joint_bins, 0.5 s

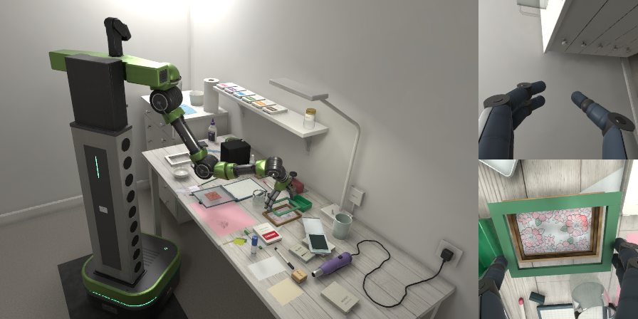R joints 90 29 81 32 -85 130, 143 -815 65, -1 1 -100, -81 58 1, 126, tips 0 -80 142, 12 81 143, -12 80 143. L joints 24 3 136 2 -109 -2, 542 411 241, 87 35 -34, -32 -12 -94, 36, tips 0 27 145, 12 -26 147, -12 -26 146. Torso joints 519. Base. Camera -1262 -1054 1024, 84 28 -46, 34 -94 5

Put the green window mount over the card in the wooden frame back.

132 139 100 137 124 132 255 128 128 128 128 128 128 128 128 128 128 128 128 128 128 128 73 128 128 128 128 128 128 128 128 128 128 128 128 128
